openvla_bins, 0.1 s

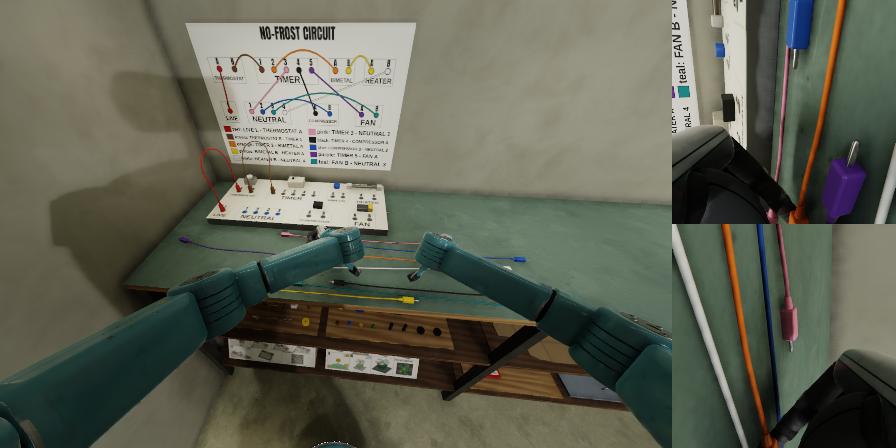R 349 108 650, 71 57 42, 10 -66 74, 0, tips 13 35 125, 16 57 127, 7 44 72. L -91 78 684, -71 48 52, -10 67 -74, 0, tips 15 -37 124, 16 -59 126, 7 -43 72. Base. Camera 525, 0 -75 -66

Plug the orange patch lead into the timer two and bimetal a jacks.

128 128 128 128 128 128 0 128 128 128 128 128 128 128 128 126 128 128 128 128 128 128 0 128 128 128 128 129 127 128 128 127 128 128 128
